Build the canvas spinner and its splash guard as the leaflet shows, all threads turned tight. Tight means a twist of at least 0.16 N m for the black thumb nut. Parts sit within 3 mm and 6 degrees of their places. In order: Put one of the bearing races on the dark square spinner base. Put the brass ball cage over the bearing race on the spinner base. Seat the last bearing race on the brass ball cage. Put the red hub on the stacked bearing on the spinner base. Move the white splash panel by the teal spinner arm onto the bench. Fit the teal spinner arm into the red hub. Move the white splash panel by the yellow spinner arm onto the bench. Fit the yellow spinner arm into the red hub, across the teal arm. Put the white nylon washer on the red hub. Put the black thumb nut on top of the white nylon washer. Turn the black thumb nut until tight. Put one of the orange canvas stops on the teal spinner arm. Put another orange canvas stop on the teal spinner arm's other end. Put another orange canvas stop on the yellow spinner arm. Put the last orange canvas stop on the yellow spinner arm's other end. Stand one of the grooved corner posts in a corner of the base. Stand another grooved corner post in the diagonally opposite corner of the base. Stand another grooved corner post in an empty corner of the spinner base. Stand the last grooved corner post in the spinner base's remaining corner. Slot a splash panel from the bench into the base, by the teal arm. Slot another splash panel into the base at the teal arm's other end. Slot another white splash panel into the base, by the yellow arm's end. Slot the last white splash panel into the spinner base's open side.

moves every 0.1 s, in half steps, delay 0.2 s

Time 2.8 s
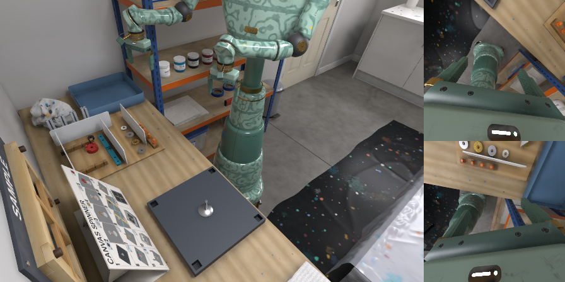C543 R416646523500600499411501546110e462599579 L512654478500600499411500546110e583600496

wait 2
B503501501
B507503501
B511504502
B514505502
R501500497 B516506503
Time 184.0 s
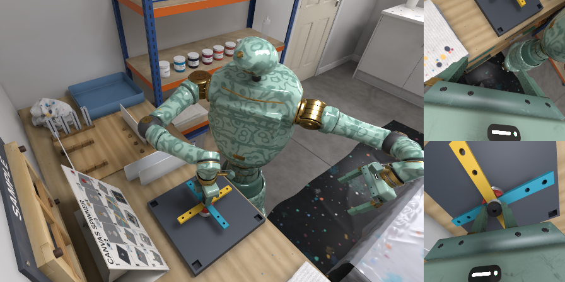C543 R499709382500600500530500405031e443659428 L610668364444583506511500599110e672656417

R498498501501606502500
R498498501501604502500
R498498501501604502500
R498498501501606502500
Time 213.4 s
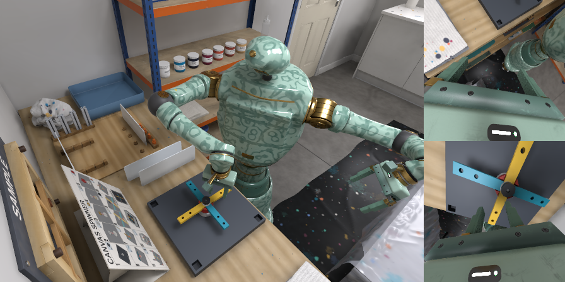C543 R511701385500600501405500532046e458633431 L623668367444583507512500599110e685656420

B483525499
B488519499
B493512499
hold
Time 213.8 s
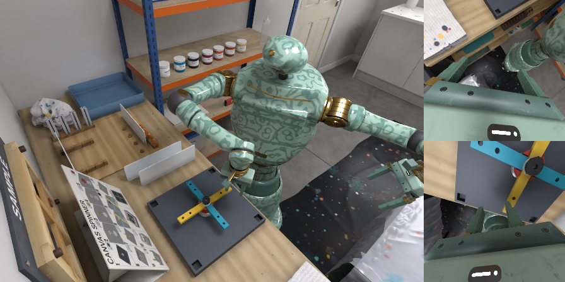C543 R528701389500600501406499533046e475633435 L639668370444582507512500599110e701656422

hold
hold
hold
hold
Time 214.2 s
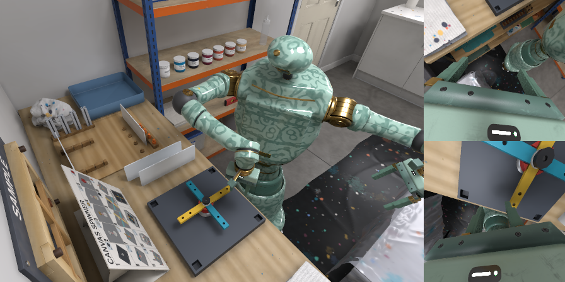C543 R529701389500600501406499533046e476633435 L640668370444583507512500599110e703656422

hold
hold
R485500503500502500500
R468500507498504501500
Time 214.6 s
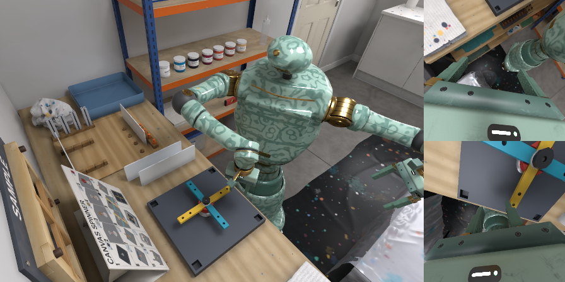C543 R529701389500600501406499533046e476633435 L641668370444583507512500599110e703656422

R449500511498506501500
R436500512497506499500
R419500517496508501500
R405500521497510502500
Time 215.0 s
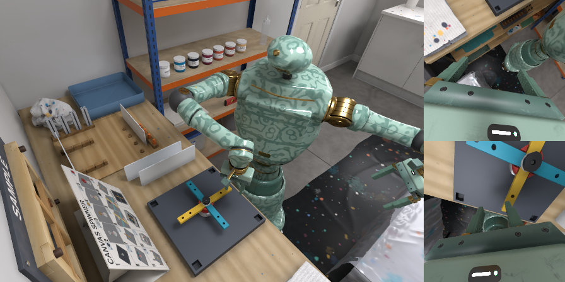C543 R523701390499600500407499536046e471633438 L641668370444583507512500599110e703656422

R396500525497512502500
R394500526497512502500
R395500531497512502500
R397500537497512502500
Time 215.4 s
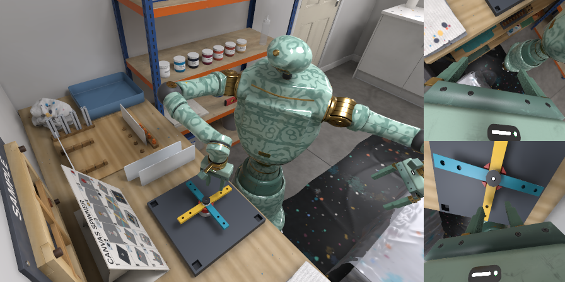C543 R504701394499600497409500542046e459634450 L641668370444583507512500599110e703656422

R398500543496514505500
R399500547496514505500
R405500556497514502500
R409500562497512502500
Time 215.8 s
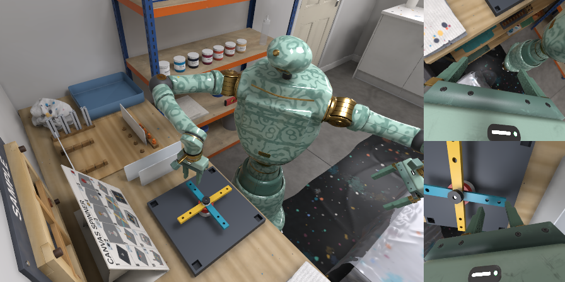C543 R481702402497600494414500550046e448636467 L641668370444583507512500599110e703656422

R414502569496512505500
R420502574496514505500
R427500581498514504500
R432500585498514504500
